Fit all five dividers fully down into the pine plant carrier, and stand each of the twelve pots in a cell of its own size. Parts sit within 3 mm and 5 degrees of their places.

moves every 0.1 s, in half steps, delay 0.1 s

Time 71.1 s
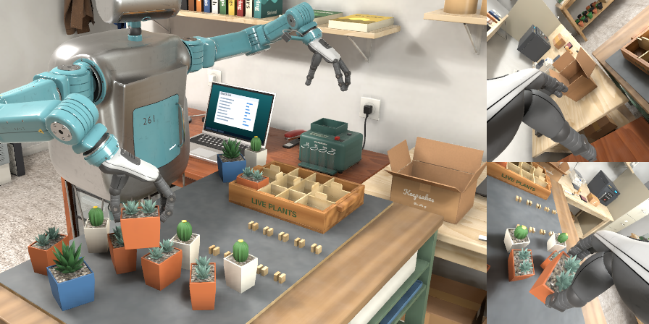C522 R458616498499600499599501514067t515505625i521588625m504588625e374585525 L565605682500600500415500553096t515512623i521394624m504394625e512584754

R594460585502524499500e545482489
R597478588500526500500
R600494589500526500500
R600502589502526499500
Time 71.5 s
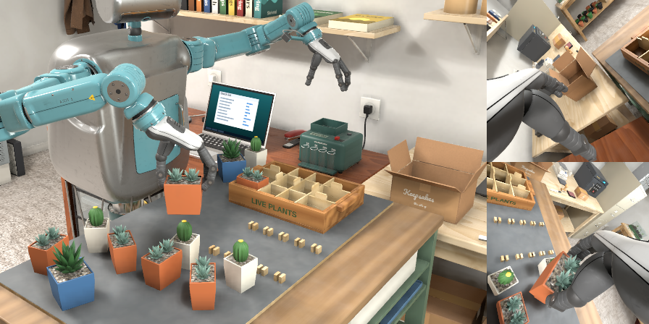C522 R478611516499600499600501496067t516505625i521588625m504588625e386582523 L565605682500600500415500553096t515512623i521394624m504394625e513584754

R600508589502526499500
R598514590501526498500t499514500i500491500e597488502
R598520590501526498500e601488510
R597522588499526498500e610490519
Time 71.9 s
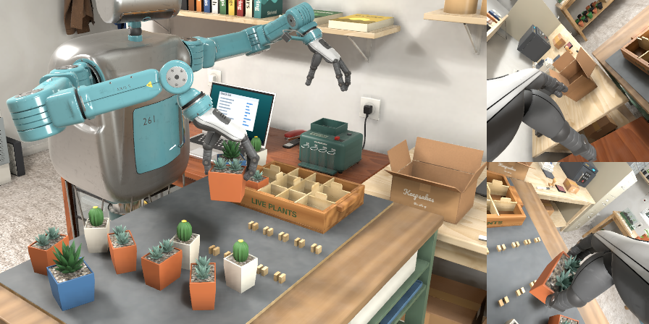C522 R499614535499600500597501478067t515505625i521587625m504588625e406580523 L565605682500600500415500553096t515512623i521394624m504394625e513584754

R597528586500526500500e617496530
R597532586500526500500e616498540
R595534587501524498500e615502551
R595534587501524498500e613506562
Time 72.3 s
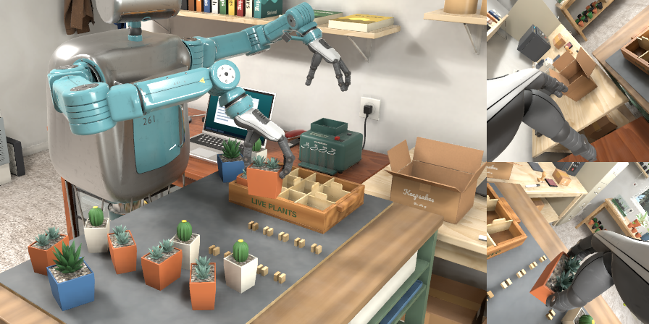C522 R520620553499600500592501460067t514505625i521587625m504588625e431579531 L565605682500600500415500552096t515512623i521394624m504394625e512584754

R594538585500524500500e613510577
R594538583500524500500e605514588
R583534575499522498500e589516588
R569530565499520498500t501514500i500492500m500495500e571514585
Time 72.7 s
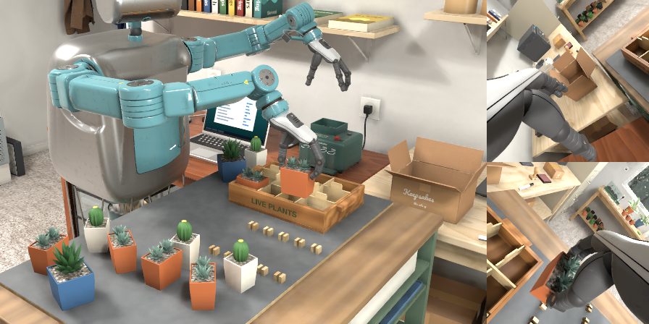C522 R539628570499600500584501445067t514505625i521587625m504588625e454582549 L565605682500600500415500552096t515512623i521394624m504394625e513584754

R552522547499514498500e550510569
R536516531500510500500e532508551
R519508513
hold
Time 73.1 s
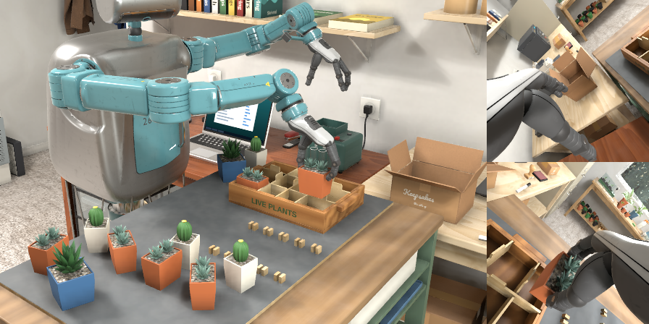C522 R548632577499600500579501439068t515505625i521587625m504588625e462584560 L565605682500600500415500553096t515512623i521394624m504394625e513584754

hold
hold
R500520500
R500540500499498498500
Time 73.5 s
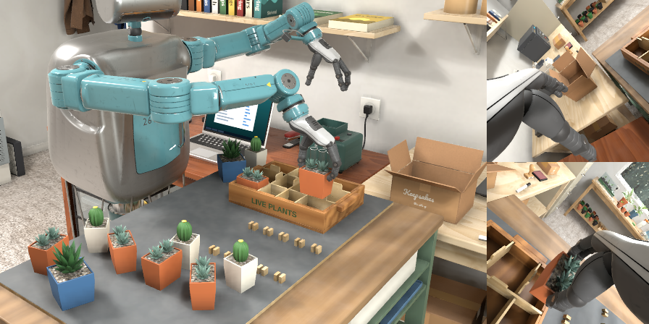C522 R548633577499600500579501439068t515505625i521587625m504588625e462584560 L565605682500600500415500553096t515512623i521394624m504394625e513584754

R500552500
R500550500
R500550500
R500544500
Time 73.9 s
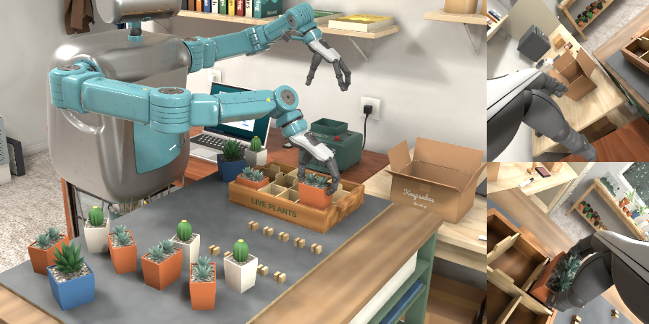C522 R548644577500600500580500440068t515505625i521587625m504588625e462591560 L565605682500600500415500553096t515512623i521394624m504394625e513584754

R500536500
R498528501t502514499
R500516500
hold
